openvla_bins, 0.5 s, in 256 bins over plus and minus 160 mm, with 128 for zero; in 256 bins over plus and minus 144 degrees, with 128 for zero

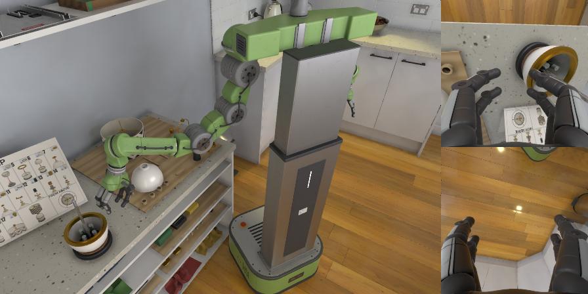R 691 -206 1760, 3 79 61, -94 -19 29, 126, tips 18 -74 147, 18 74 147, -18 74 147, -18 -74 147. L -399 215 1130, -23 87 43, -57 24 -79, 45, tips 19 30 146, 18 -30 146, -18 -31 147, -18 31 147. Base. Camera 1734, -3 -79 -61

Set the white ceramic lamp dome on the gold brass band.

128 128 128 128 128 128 255 128 128 128 128 128 128 128 128 128 128 128 128 139 124 134 126 127 130 91 128 128 128 128 128 128 128 128 128 128 128 128 128 128 128
